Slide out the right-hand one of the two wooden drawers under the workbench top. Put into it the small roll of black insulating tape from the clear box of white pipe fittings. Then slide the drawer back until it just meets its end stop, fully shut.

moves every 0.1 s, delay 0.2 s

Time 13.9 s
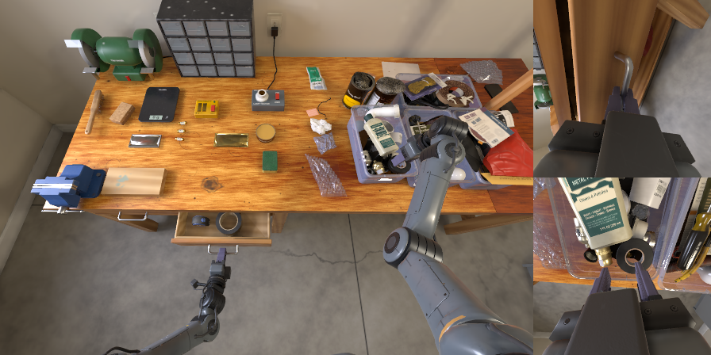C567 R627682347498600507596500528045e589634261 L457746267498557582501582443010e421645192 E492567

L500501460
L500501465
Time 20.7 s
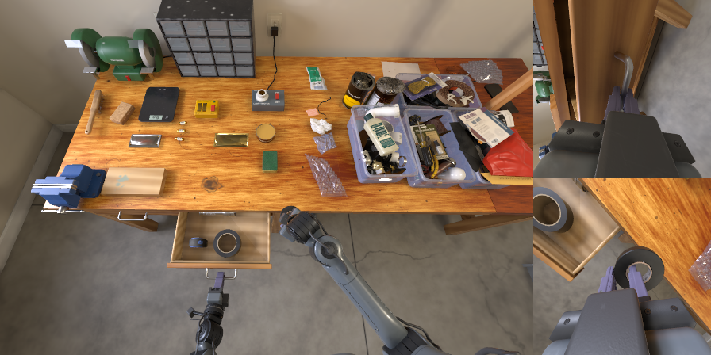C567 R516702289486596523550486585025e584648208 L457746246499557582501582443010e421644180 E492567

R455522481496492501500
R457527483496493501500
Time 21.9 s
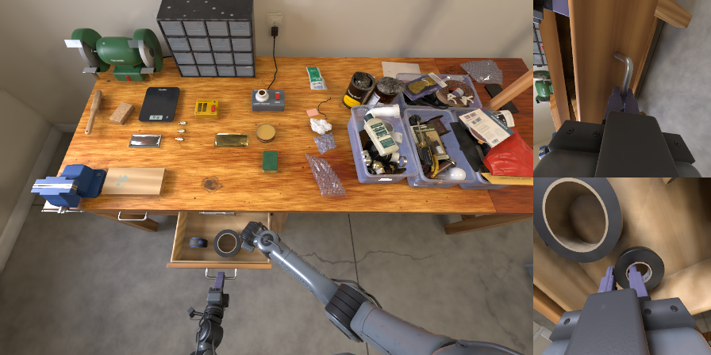C567 R486746279490599500535504594025e554647229 L457746246499557582501582443010e421644180 E492567

R500510499
R500503498500500500500
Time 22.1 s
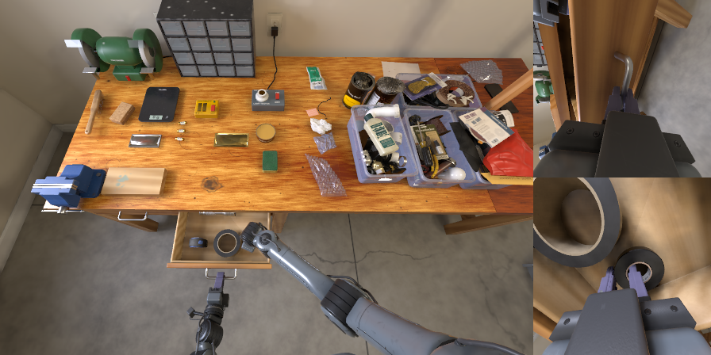C567 R486750279490600499535504594025e551646231 L457746246499557582501582443010e421644180 E492567

hold
hold
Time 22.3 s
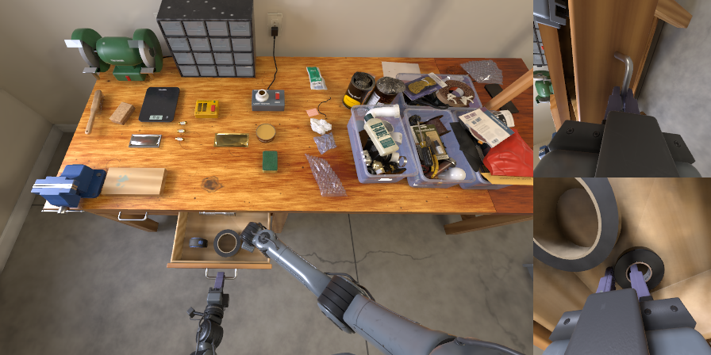C567 R486752279491600499535504594036e549645233 L457746246499557582501582443010e421644180 E492567

hold
R501498498
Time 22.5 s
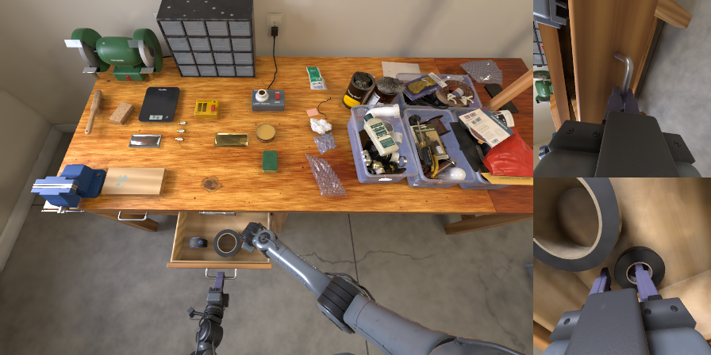C567 R486752279490600499535504594045e549645233 L457746246499557582501582443010e421644180 E492567

R502486498
R503472498
R506462496
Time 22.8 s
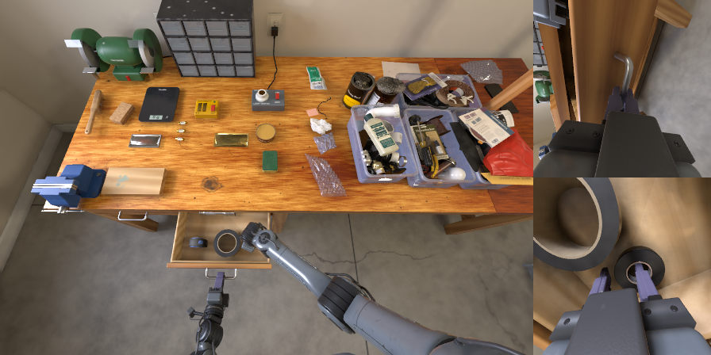C567 R486751279490600499535504594045e552646231 L457746246499557582501582443010e421644180 E492567

R509456495
R513457492
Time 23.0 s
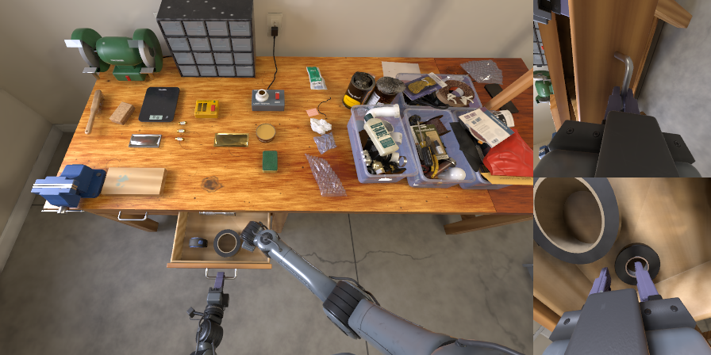C567 R487745279490600499535504594045e554647229 L457746246499557582501582443010e421644180 E492567

R514464490
R512473491
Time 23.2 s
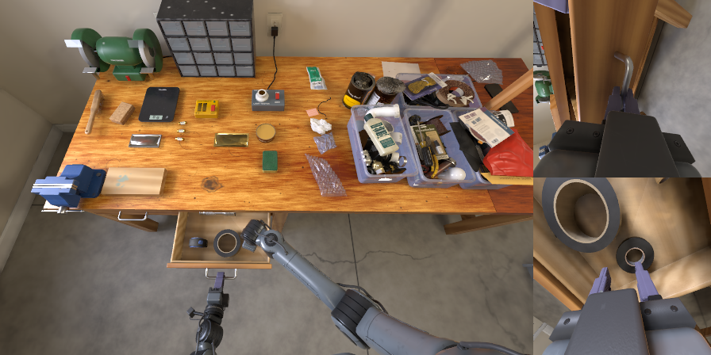C567 R489736278490600499535504594045e559648224 L457746246499557582501582443010e421644180 E492567

R507481494
R504491496
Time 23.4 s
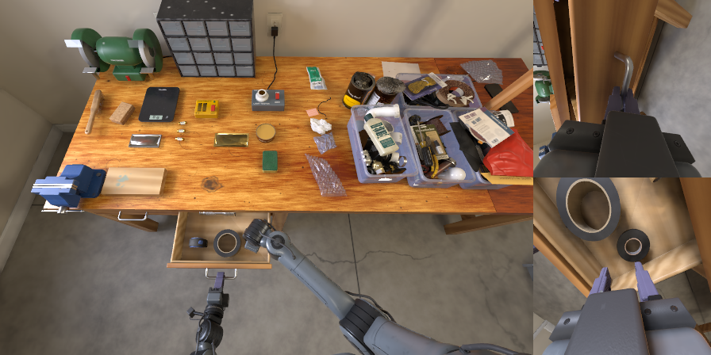C567 R492727277490600499535504594045e563649219 L457746246499557582501582443010e421644180 E492567

hold
hold
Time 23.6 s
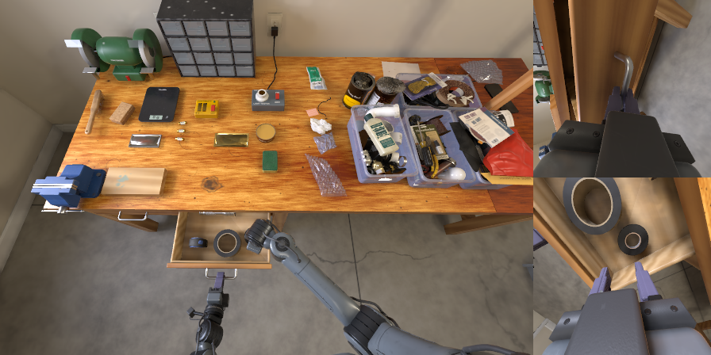C567 R494722276490600499535504594045e565649216 L457746246499557582501582443010e421644180 E492567

hold
R506495493500500501540 L501501505
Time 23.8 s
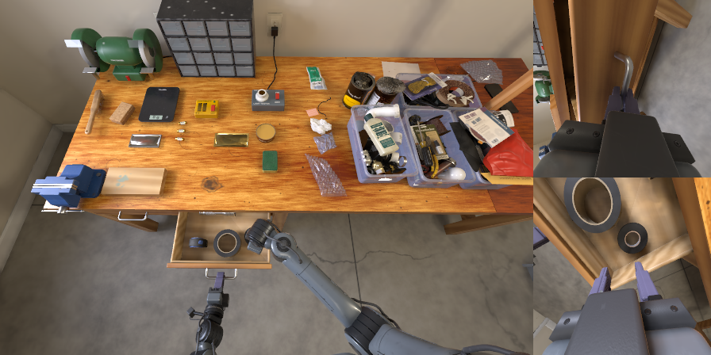C567 R494722275490600499535504594045e565649216 L457746246499557582501582443010e421644180 E492567

R513490488501500501540 L501501517
R518489488501500501540 L501501534e497502520
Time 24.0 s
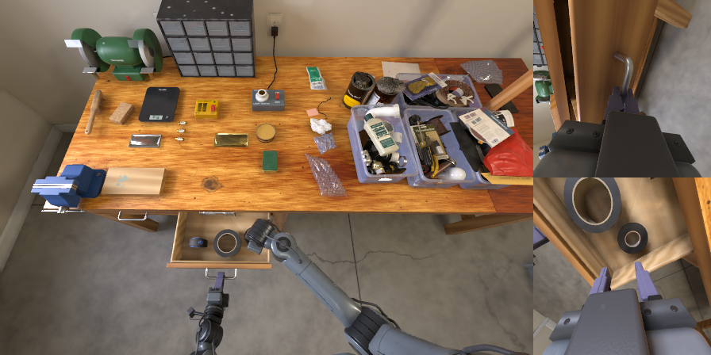C567 R494722275490600499535504594045e565649216 L458746246499557582501582443010e421644180 E492567

R518488493501500501540 L501501548e499503526
R517487493501500501539 L501501553
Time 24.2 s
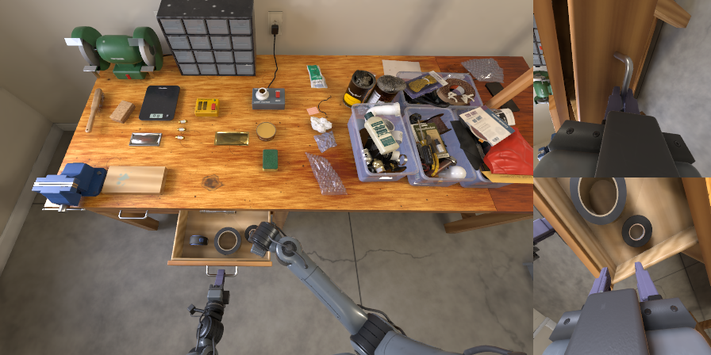C568 R498719272489599500535504594047e568649213 L458746249499558582501582442010e421643181 E492567

R517487490 L501501549
R517488488501500500500 L501501547
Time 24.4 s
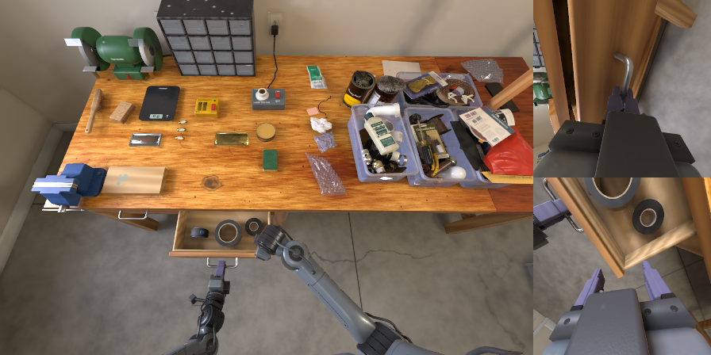C568 R502717270488599500535504594076e571649208 L457746258499558582501582442010e420644186 E492567

R517488489501500501500 L501501547
R516489492501500501500 L501501549
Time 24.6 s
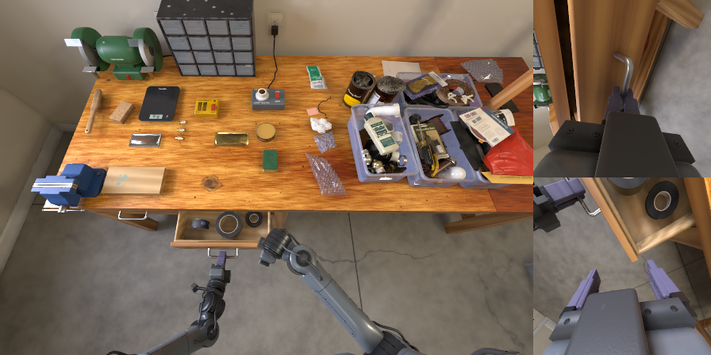C568 R505714267488599501535504594089e574649204 L457746267499558582501582442010e420644191 E492567

R512491494 L501501548
R507495497 L501501545
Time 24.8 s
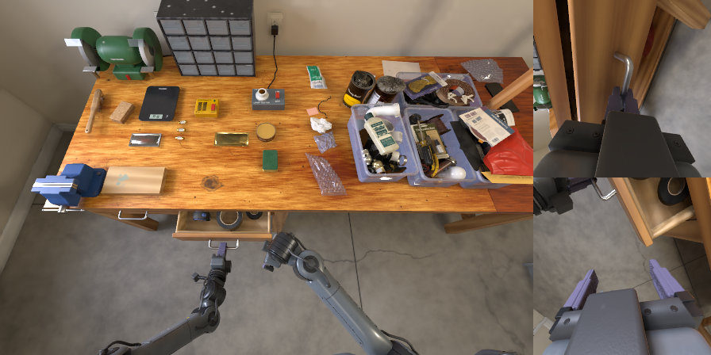C568 R509711264487599502535503594094e577648200 L457746277499558582501582442010e421645195 E492567

L500501542
L500501537
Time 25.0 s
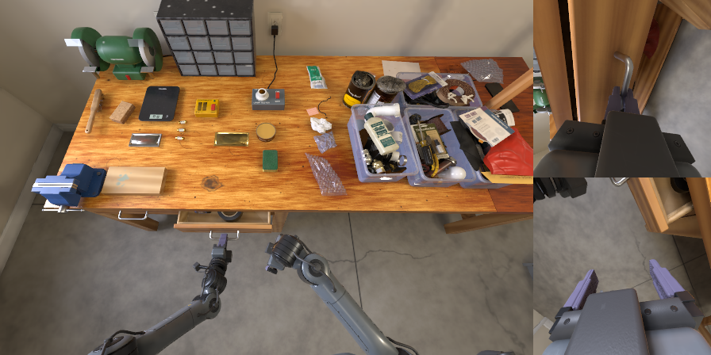C568 R511709263487599502535503594094e580647196 L457746288499557582501582443010e424645203 E492567

L500501532
L500501526
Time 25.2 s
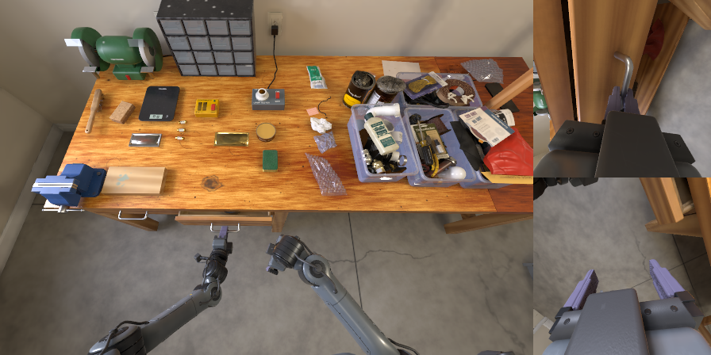C568 R512709263487599502535503594094e580647196 L457746294499557582501582443010e425646205 E492567

L500501521
L500501517
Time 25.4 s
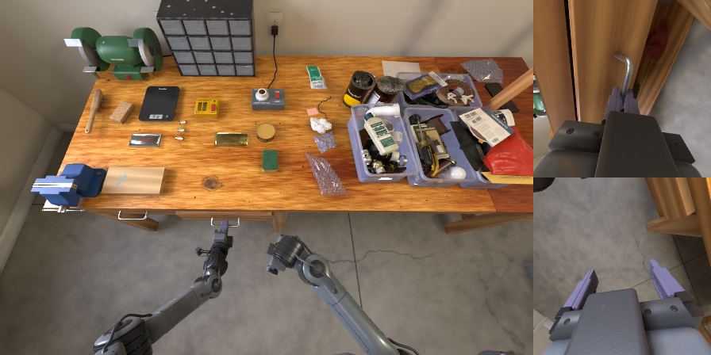C568 R512709263487599502535503594094e580647196 L457746300499557582501582443010e428646210 E492567

L500501515
L500501514
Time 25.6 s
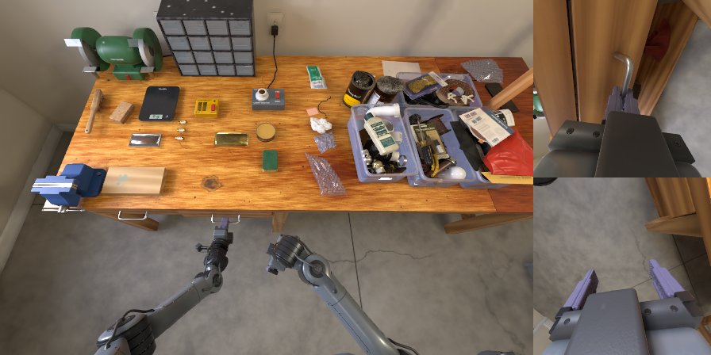C568 R512709263487599502535503594094e580647196 L457746302499557582501582443010e429646211 E492567

L500501513
L500501510
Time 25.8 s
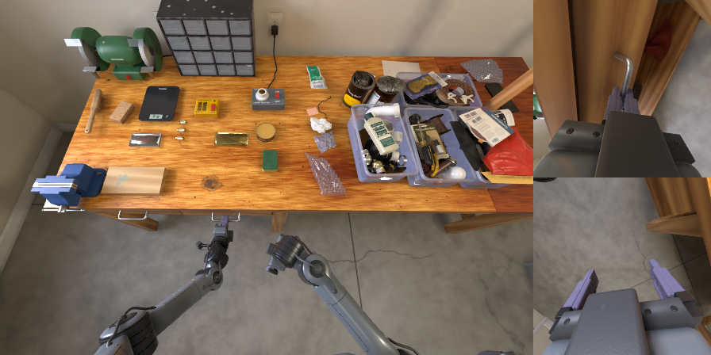C568 R512709263487599502535503594094e580647196 L457746304499557582501582443010e429645212 E492567

hold
hold
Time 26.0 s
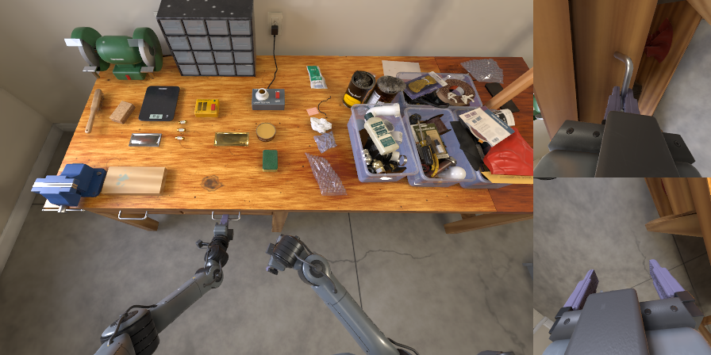C568 R511709263487599502535503594094e580647196 L457746305499557582501582443010e430645213 E492567

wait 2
R501499503
R501499505
R501498506
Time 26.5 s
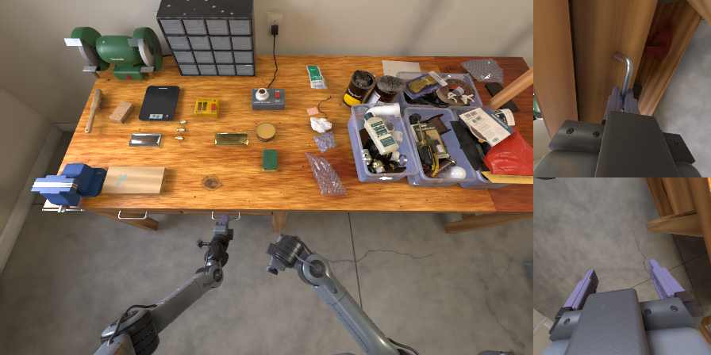C568 R512709263487599502535503594094e579647196 L457746305499558582501582442010e430645213 E492567

hold
hold
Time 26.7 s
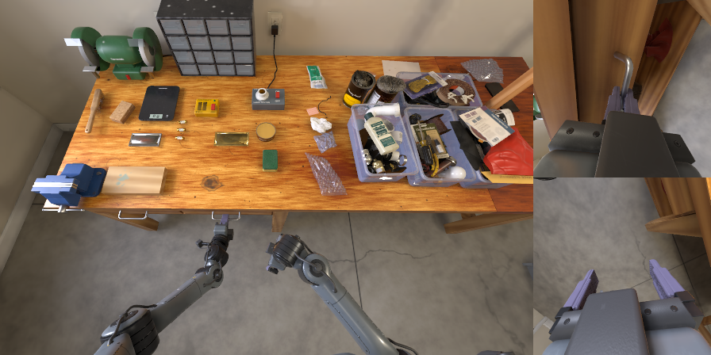C568 R512709263487599502535503594094e579647196 L457746305499558582501582442010e430645213 E492567

hold
L500500505
L500500501500500500530
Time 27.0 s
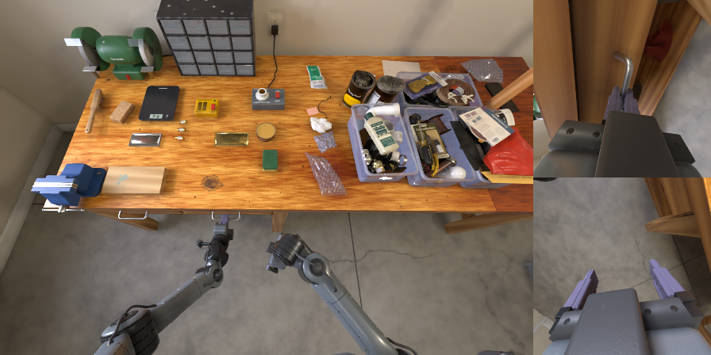C568 R512709264487599502535503594094e579647196 L457746305499558582501582442010e430645213 E492567

L500500500
hold
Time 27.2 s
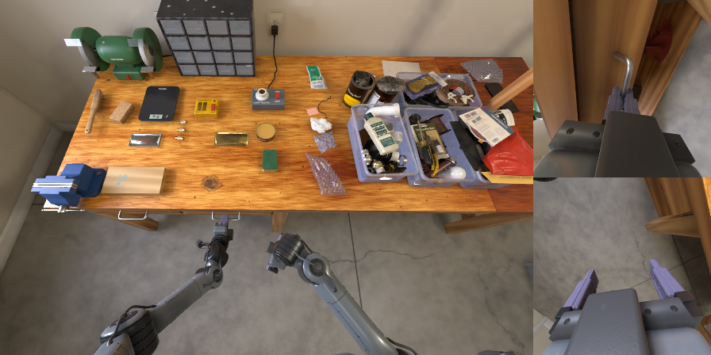C567 R512709264487599502535503594094e579647196 L457746305499558582501582442010e429645213 E492567

hold
hold
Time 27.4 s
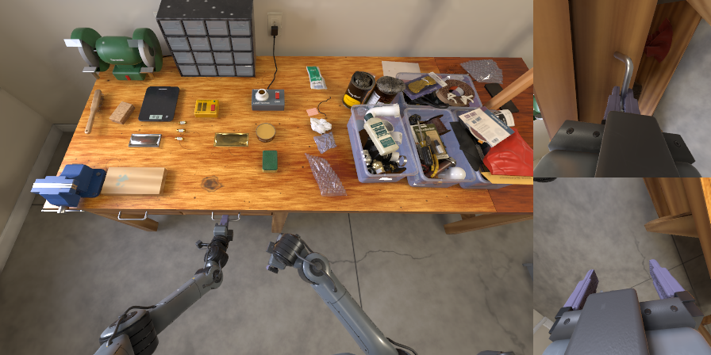C567 R512709264487599502535503594094e579647196 L457746305499558582501582442018e429645213 E492567

hold
L500499498
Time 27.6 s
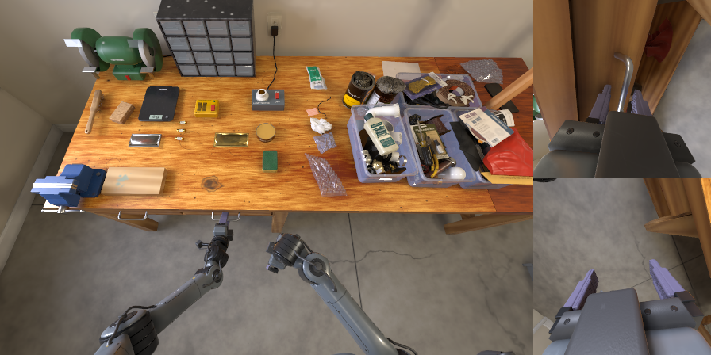C567 R512709264487599502535503594094e579647196 L457746305499558582501582442040e430645213 E492567

L500492489e486497494
L500485477500500500540e474495485
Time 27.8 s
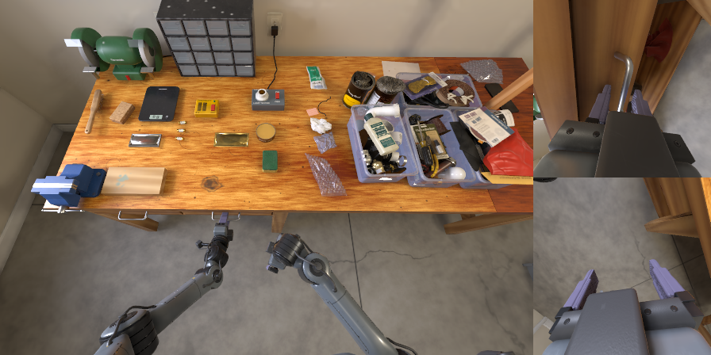C567 R512709264487599502535503594094e579647196 L457746305499558582501582442040e429645212 E492567

L498479467500500501540
L499475463500500500540
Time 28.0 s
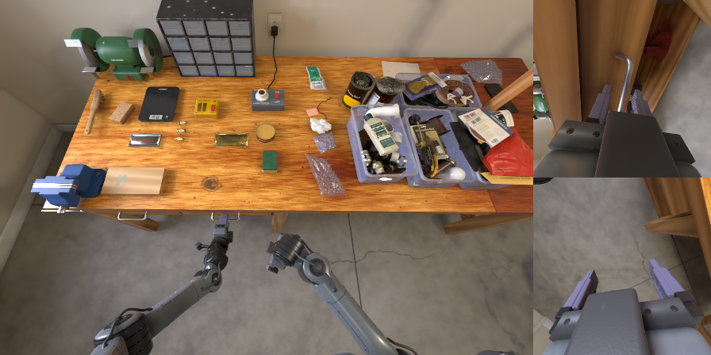C567 R512709264487599502535503594094e579647196 L457744301499558582501582442040e427645211 E492567

L500475465500500500540
L500478470501500500540
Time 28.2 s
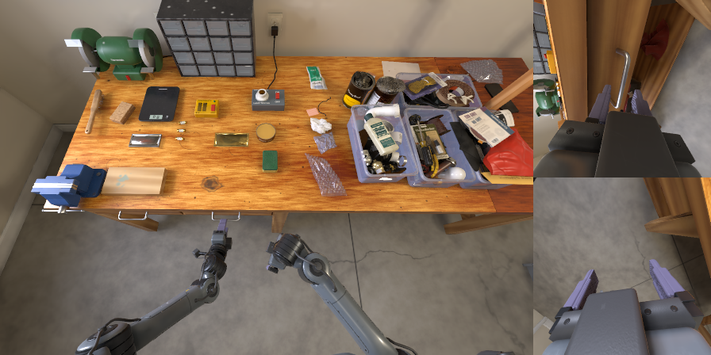C567 R512709264487599502535503594094e579647196 L457738294499558582501582442042e420644206 E492567

L500483477501500500530
L500489484
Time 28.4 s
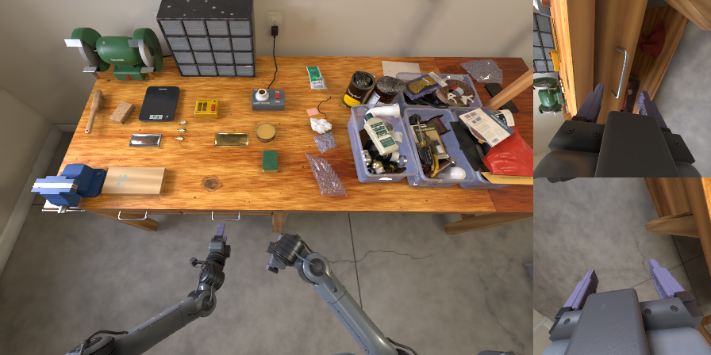C567 R512709264487599502535503594094e579647196 L457732285499558582501582442078e411641198 E492567

L500495492
hold
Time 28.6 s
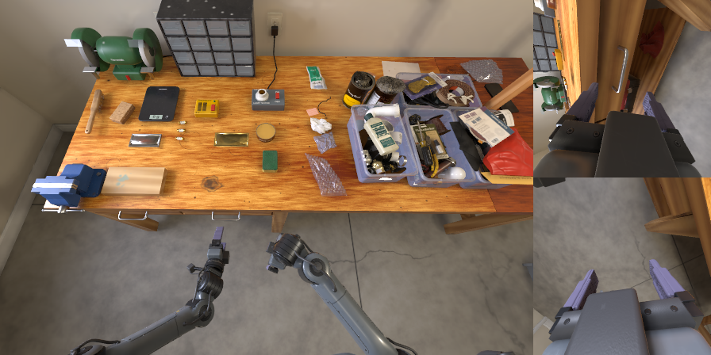C567 R512709264487599502535503594094e579647196 L457729281499558582501582442094e409640196 E492567

hold
hold
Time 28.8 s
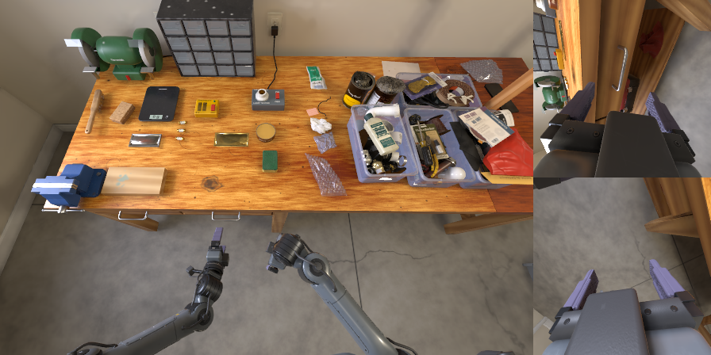C567 R512709264487599502535503594094e579647196 L457729280499557582501582443094e409640195 E492567

hold
hold
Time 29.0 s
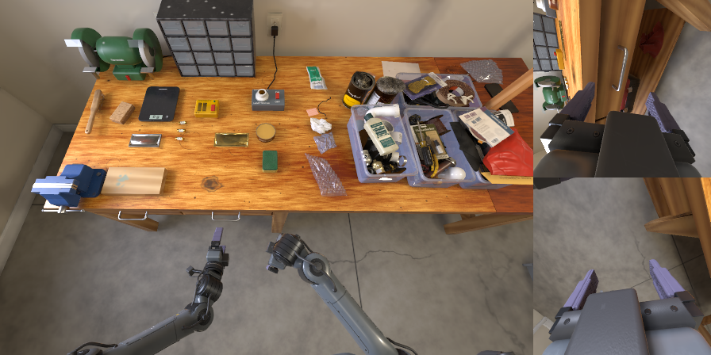C567 R512709264487599502535503594094e579647196 L457729280499557582501582443094e409640195 E492567

hold
hold
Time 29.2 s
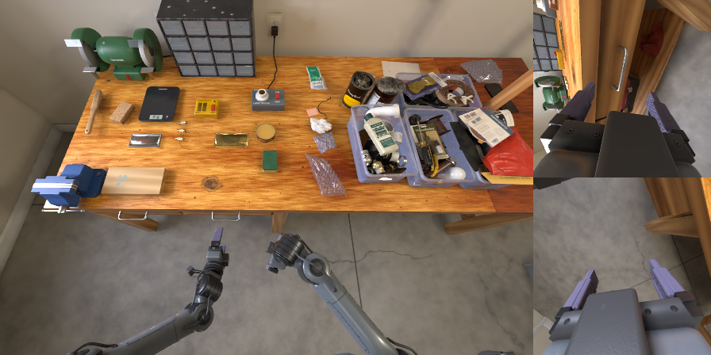C567 R512709264487599502535503594094e579647196 L457729280499557582501582443094e409640195 E492567

hold
hold
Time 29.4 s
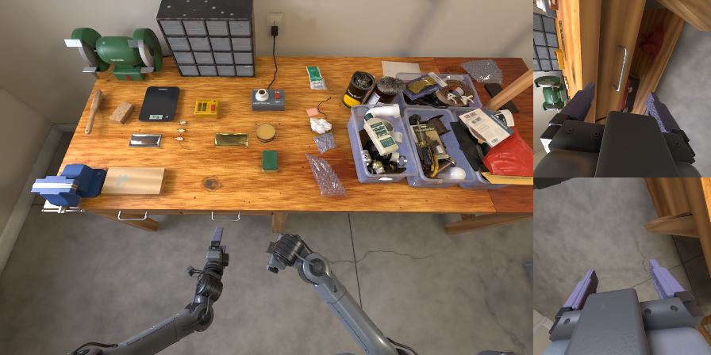C567 R512709264487599502535503594094e579647196 L457729280499557582501582443094e409640195 E492567

done
